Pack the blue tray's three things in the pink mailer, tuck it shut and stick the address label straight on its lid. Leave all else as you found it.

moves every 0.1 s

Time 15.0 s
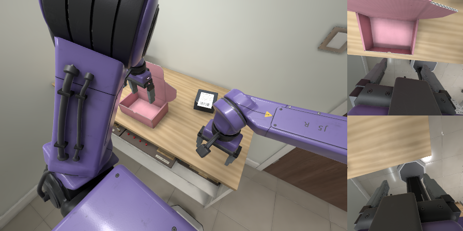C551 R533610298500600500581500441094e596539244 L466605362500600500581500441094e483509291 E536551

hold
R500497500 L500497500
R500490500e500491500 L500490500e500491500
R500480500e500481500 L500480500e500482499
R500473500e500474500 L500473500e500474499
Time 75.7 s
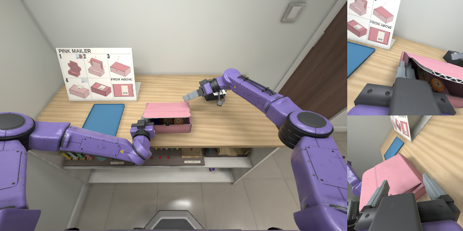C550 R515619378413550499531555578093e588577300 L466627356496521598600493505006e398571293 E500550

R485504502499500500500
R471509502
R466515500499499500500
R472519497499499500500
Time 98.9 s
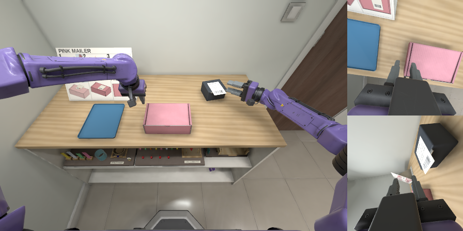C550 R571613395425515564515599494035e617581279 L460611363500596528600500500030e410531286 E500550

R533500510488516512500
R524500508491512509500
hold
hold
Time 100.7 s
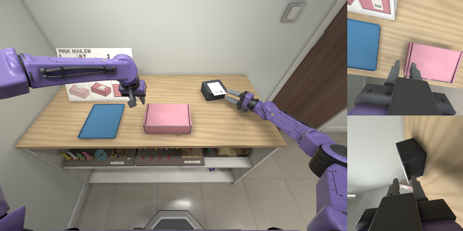C550 R574632400431515571504599483035e610591283 L460612363500596528600500500030e409531286 E500550

R483503517
R490502510
hold
R499500501500500500465
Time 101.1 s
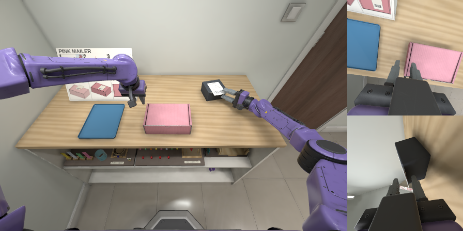C550 R571632404431515571504599483035e605593287 L460612363500596528600500500030e410531286 E500550

hold
hold
hold
R500499499
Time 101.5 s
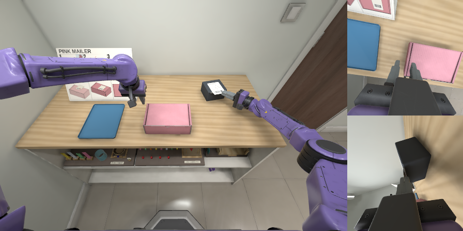C550 R571632404431515571504599483000e605593287 L460612363500596528600500500030e410531286 E500550

R501490496
R502480493
R503470489
R503467488
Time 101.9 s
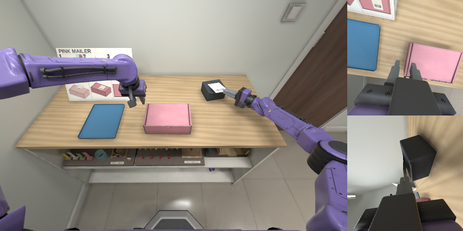C550 R572626402432515571504599483000e609590285 L460612363500596528600500500030e410531286 E500550

R502476490
hold
hold
hold
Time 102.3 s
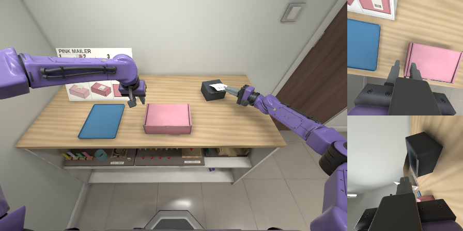C550 R572622400431515571504598483000e613586282 L460612363500596528600500500030e410531286 E500550

hold
hold
hold
R483500488501502500500
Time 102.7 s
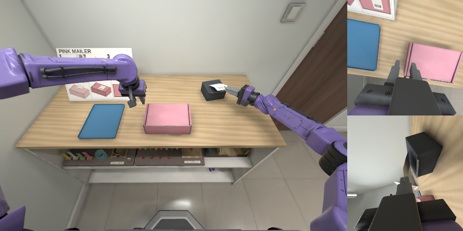C550 R572622400431515571504599483000e613586282 L460612363500596528600500500030e410531286 E500550

R467499476501504500500
R453498464502505500500
R448496459502505500500
R446497458503505500500
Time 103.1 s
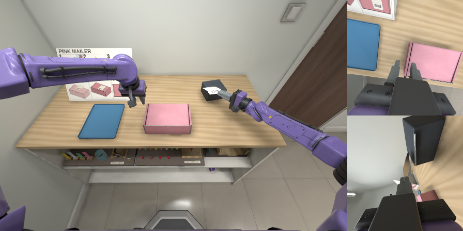C550 R558621390435513575503599485000e619587274 L460612363500596528600500500030e410531286 E500550

R445498459503505500500
R445499459502505500500
R446498459502505500500
R448498458502505500500
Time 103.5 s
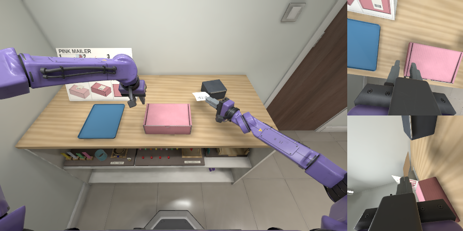C550 R540621376440512579502599487000e620600265 L460612363500596528600500500030e410531286 E500550

R449497459503506500500e472567468
R451498460503507501500e467561470
R451497461503507501500e466552475 L503501501
R450497461503507501500e467541481 L519504506
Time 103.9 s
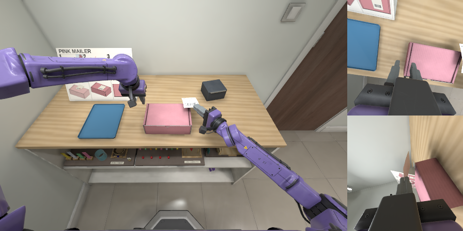C550 R524620364445509583501599490000e611619256 L460612363500596528600500500030e410531286 E500550

R449497461503506501500e470532488 L538508511
R450500466501505501500e473523497 L554511515
R452504473498504501500e476515508 L561513517
R455510483494502500500e481506520 L563513517
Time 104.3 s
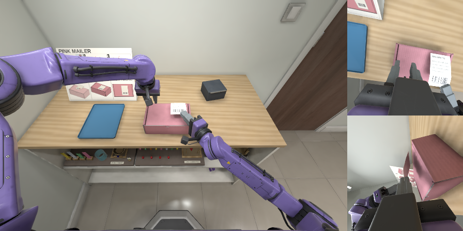C550 R508621353450509586500599490000e602628254 L476615368500596528600500500030e421534292 E500550

R459516490492501500500e482502525 L560513516
R470521496493500500500e485502517 L544509512
R482522498495500500500e489504506 L526505507
R493517499
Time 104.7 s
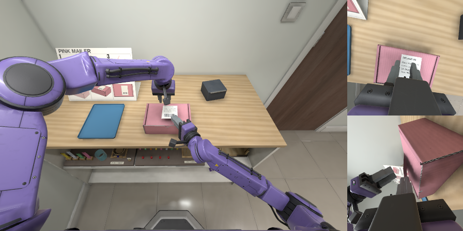C550 R499627351450515586500599483000e596629259 L489618371500596528600500500030e434539297 E500550

hold
hold
hold
hold
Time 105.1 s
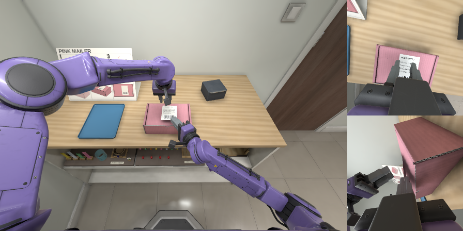C550 R499628351450515585500598482000e596630259 L490618371500596528600500500030e435539297 E500550

hold
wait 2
L499499500
hold
hold
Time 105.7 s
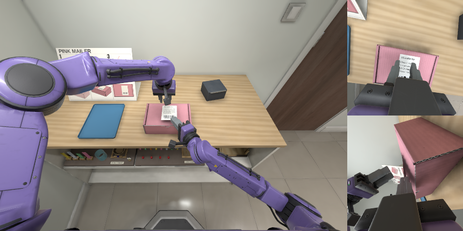C550 R499628351450515585500598482000e596630259 L490618371500596528600500500030e435539297 E500550

L505512500
L510523500
L514533500
L514534500
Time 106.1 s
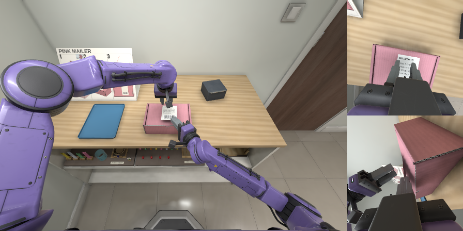C550 R499628351450515585500598482000e596630259 L492623372500596528600500500030e438542299 E500550

L510530499
L506525499e505514505
L502516500
R499500500500500500510
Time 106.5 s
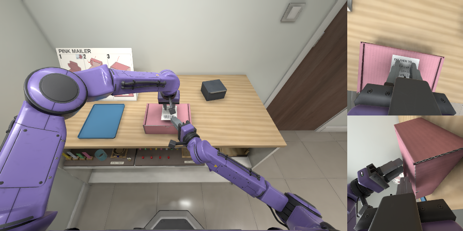C550 R499628351450515585500598482000e596630259 L494632371500596528600500500030e440546300 E500550

R500498500500500500509 L500503500
R500497500
hold
R501498499
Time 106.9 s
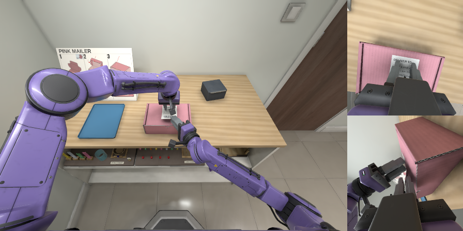C550 R499628351450515585500598482008e596630259 L494632372500596529600500500030e440546301 E500550

R507499493500497500500
R514500487500493500500
R519500482500490500500
R523499481500489500500 L500501500
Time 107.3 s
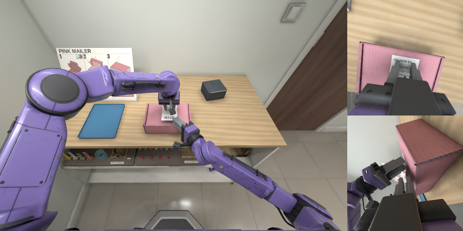C550 R502627348446515583501598482008e602626258 L494632372500596529600500500030e440546301 E500550

R531491490502489500500 L500495500
R540483501503488501500 L500488498
R548476510505488501500 L500487489
R551473513505488502500 L500491479
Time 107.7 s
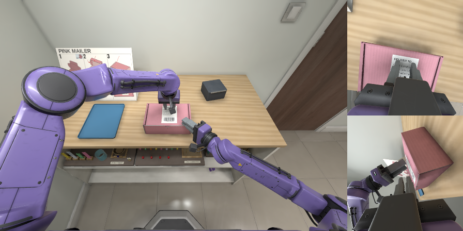C550 R513624346436513575503599485008e616615254 L494629371500596529600500499030e440544299 E500550

R552472513506488502500 L499499474
R552472513506488501500 L499504475
R552472514506488501500 L499510483
R550474514505489501540 L500513491e499502501
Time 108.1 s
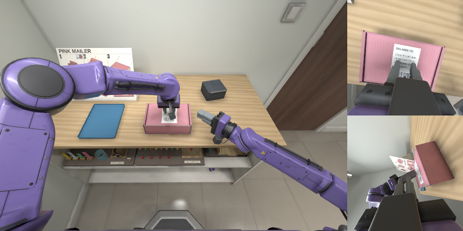C550 R530615351426508567503600492008e626600252 L494630363500596529600500500030e438539298 E500550

R537481510504492501540 L500511497
R521489505502495501540e506484499 L500507499
R507496502501498500540
R501499501500499500538
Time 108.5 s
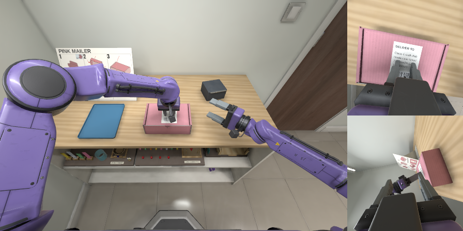C550 R539610353421505562502600495086e628593251 L494632362500596529600500499030e438540298 E500550

R499500500500500500500
L500500500
L500494500
L500487498
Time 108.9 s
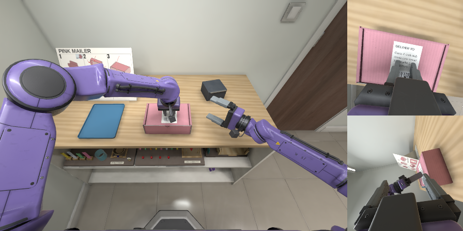C550 R539610353421505562502600495094e628593251 L494632362500596528600500500030e438540298 E500550

L499487489
L499491479
L499499474
R500500500 L500504476e496490494
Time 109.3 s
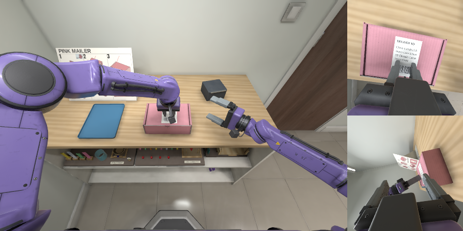C550 R539610353421505562502600495094e629593251 L494629358500596529600500499030e437535295 E500550

L500510484
L500514491
hold
L500507499
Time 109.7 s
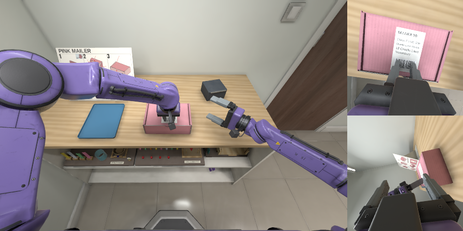C550 R539610353421505562502600495094e629593251 L494632353500596528600500500030e437535295 E500550

hold
hold
hold
L500482500
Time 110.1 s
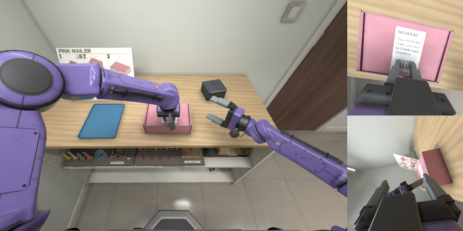C550 R539610353421505562502600495094e629593251 L494632353500596529600500500030e437535295 E500550

L499463500
L494448500e483478486
L485449497500500500540e477479484
L471460495500500500540e468482484
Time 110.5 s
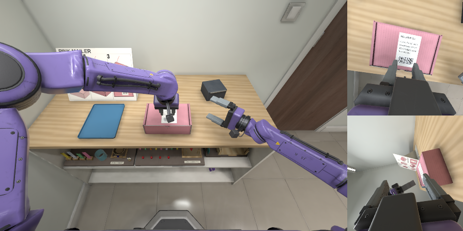C550 R539610353421505562502600495094e628593251 L492618353500596529600500499056e433530292 E500550

L458472494500500500540e461485482
L447482493500500500524e454489480
L440488492e450493478
L437491491e449496476
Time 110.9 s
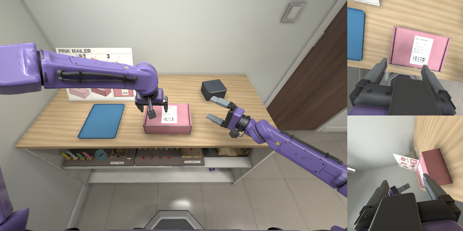C550 R539610353421505562502600495094e628593251 L476612351501596529600500499094e419525285 E500550

L436491490e449499474
L436492490e450502472
L439493491e454505472
L455495493e467505479
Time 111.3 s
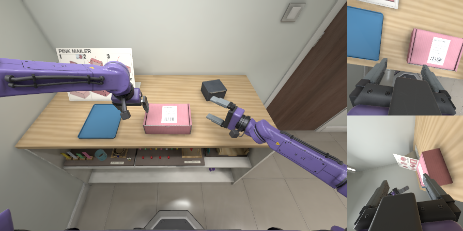C550 R539610353421505562502600495094e629593251 L456609348501596529600499499094e403526277 E500550

hold
hold
L498501500
hold
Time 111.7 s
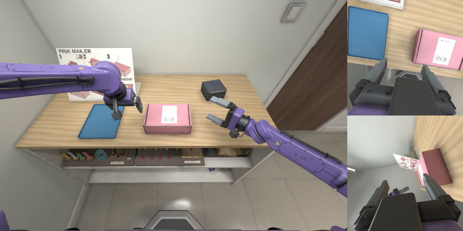C550 R539611353421505562502600495094e628593251 L452609347500596529600500499094e398527273 E500550

hold
L516505511500500500460
L533510522500500500460
L549514531500500500460e546506538
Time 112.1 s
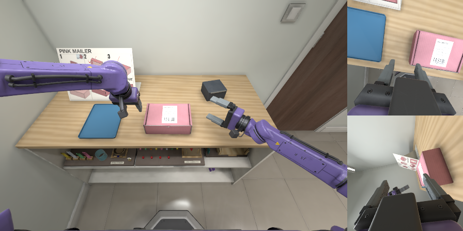C550 R539610353421505562502600495094e629593251 L458611351500596529600500500054e403527277 E500550

L555516534500500500475e550512539
L556517535e551517538
L555516534e553520535
L555516534e554524533
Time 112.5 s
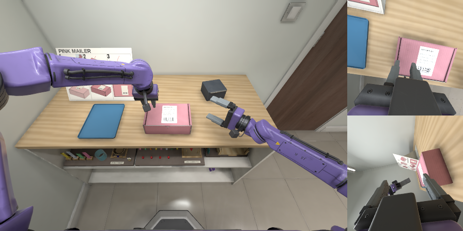C550 R539610353421505562502600495094e629593251 L474616362500596528600500500030e419531289 E500550

L555517533e553527528
L550521528e548529524
L543526520
L532529511
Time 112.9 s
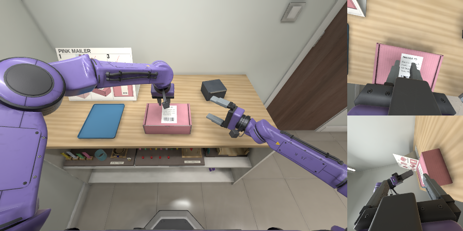C550 R539610353421505562502600495094e628593251 L489623370500596528600500500030e434539297 E500550

L523531505
L514529502
L507525500
L502517501
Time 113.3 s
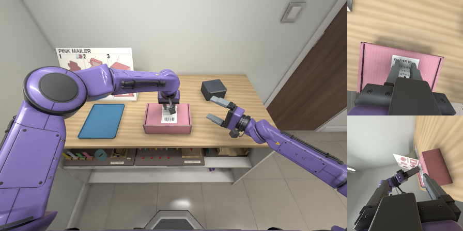C550 R539610353421505562502600495094e628593251 L494631371500596529600500500030e441545300 E500550

hold
hold
L500503500
L500495500
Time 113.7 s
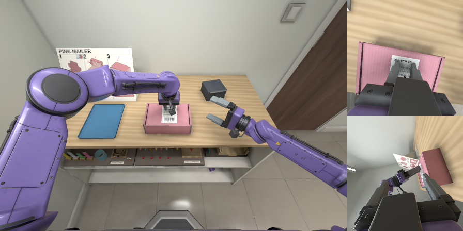C550 R539610353421505562502600495094e628593251 L494632372500596529600500500030e441546300 E500550

L500488498
L500486488e492487495
L499490477e490482493
L499498472e491483493
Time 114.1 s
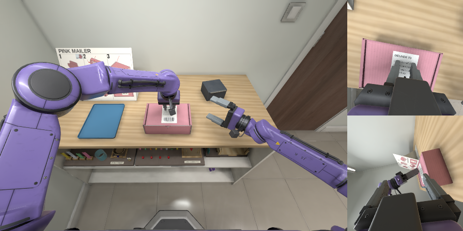C550 R539610353421505562502600495094e628593251 L494629367500596529600500500030e439542299 E500550

L499506476e494489495
L500512485
L500515492
L500512497
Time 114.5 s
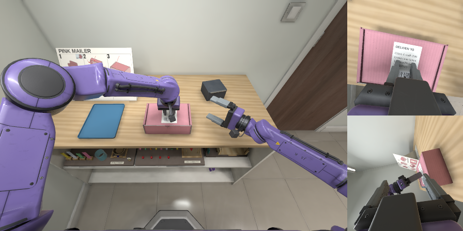C550 R539610353421505562502600495094e628593251 L494632362500596529600500500030e438540298 E500550

hold
hold
L500503499
L500495499
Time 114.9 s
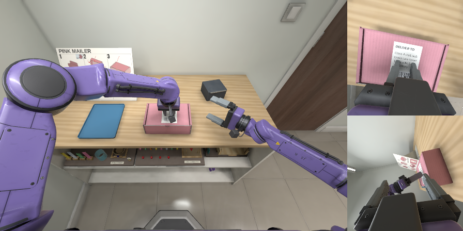C550 R539610353421505562502600495094e628593251 L494632363500596529600500500030e438540298 E500550

L500488497499500500500
L500486488
L500490478
L499499473e495486493
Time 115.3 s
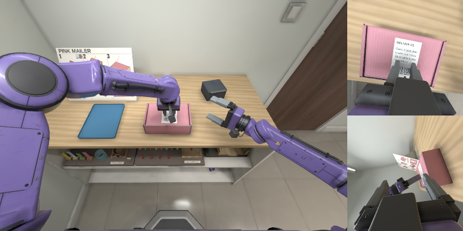C550 R539610353421505562502600495094e628593251 L494629358500596529600500500030e438536296 E500550

L499506476
L499512485
L500515492
L500513497
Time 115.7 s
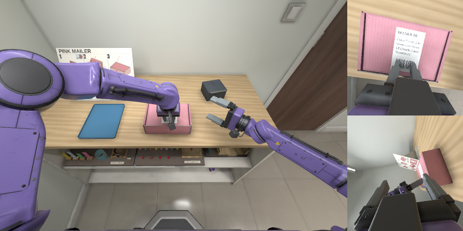C550 R539610353421505562502600495094e628593251 L494633353500596529600500500030e437535295 E500550

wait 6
R499500501
hold
hold
hold
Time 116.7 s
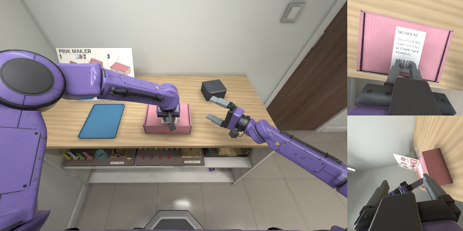C550 R539610353421505562502600495094e628593251 L494633354500596529600500500030e437535295 E500550

R500500501 L500484500
L498464499e489486490
L489450500e479479485
L478451497500500500540e471479483
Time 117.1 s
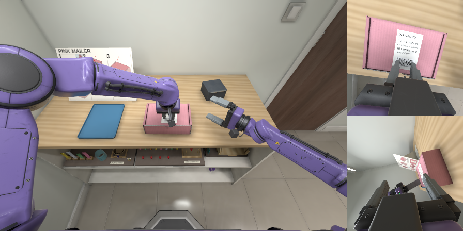C550 R539610353421505562502600495094e628593251 L493624353500596529600500500030e435531292 E500550

L461463496500500500540e462482482
L448475495500500500540e454486481
L438484495500500500528e449491479
L434488494e447495477
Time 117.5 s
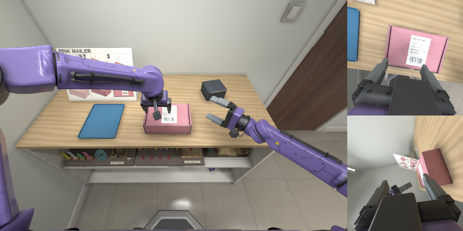C550 R539610353421505562502600495094e628593251 L480615352500596529600500500094e421526287 E500550

L432490493e447498474
L435490493e450501474
L453493495499500501500e464502480
L473497497
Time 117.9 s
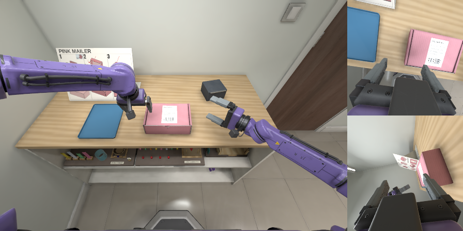C550 R539610354421505562502600495094e629593251 L460611350501596529600499499094e405526279 E500550

hold
hold
hold
hold
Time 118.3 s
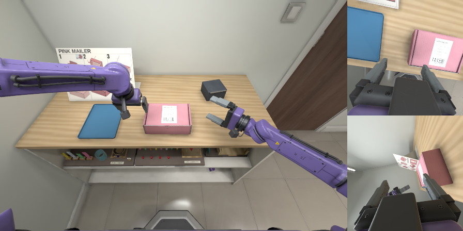C550 R539610353421505562502600495094e628593251 L457611350500596528600500499094e404526278 E500550

hold
hold
R500500499
hold
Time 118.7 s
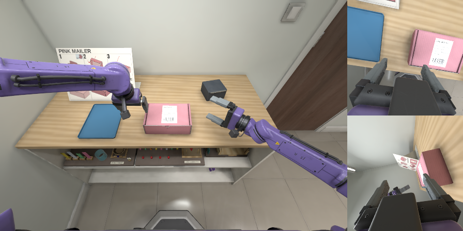C550 R539610353421505562502600495094e628593251 L457611350500596528600500500094e404526278 E500550

hold
hold
hold
hold
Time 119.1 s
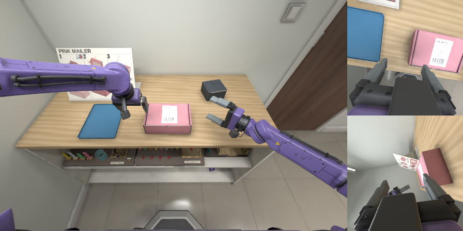C550 R539610353421505562502600495094e628593251 L457611350500596528600500499094e404526278 E500550

hold
hold
hold
hold
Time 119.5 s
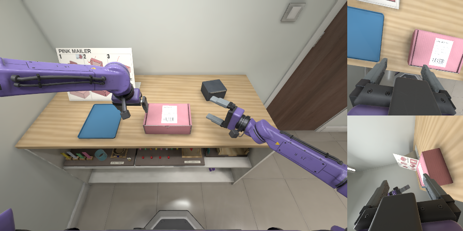C550 R539610353421505562502600495094e628593251 L457611350500596528600500499094e404526278 E500550

done
